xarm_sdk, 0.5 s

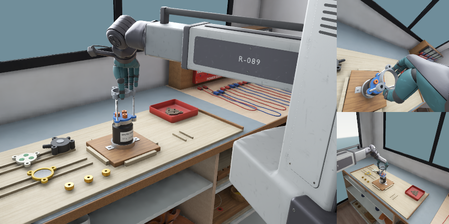R 620 324 214, -1 -3 -100, 97 -23 0, 52, tips 15 14 122, 21 82 123, 4 79 123, -12 74 120, -28 76 108. Base. Camera -399 533 572, 87 -31 -38, -32 -95 3
arm.set_servo_cartesian([619.7, 324.2, 214.5, -179.9, 1.8, 76.5])
arm.set_gripper_position(473)
arm.move_thumb(14.7, 13.6, 122.3)
arm.move_index(21.0, 82.0, 122.8)
arm.move_middle(3.7, 78.7, 123.1)
arm.move_ring(-12.3, 74.2, 119.6)
arm.move_little(-28.0, 75.7, 107.5)
base.move(0.0, 0.0, 0.0)

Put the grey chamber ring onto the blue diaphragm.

arm.set_servo_cartesian([622.6, 321.2, 204.7, -179.9, 1.7, 76.5])
arm.set_gripper_position(336)
arm.move_thumb(15.1, 29.9, 118.7)
arm.move_index(20.2, 71.2, 122.6)
arm.move_middle(3.7, 69.8, 121.4)
arm.move_little(-27.9, 75.7, 107.6)
base.move(0.0, -0.2, 0.0)
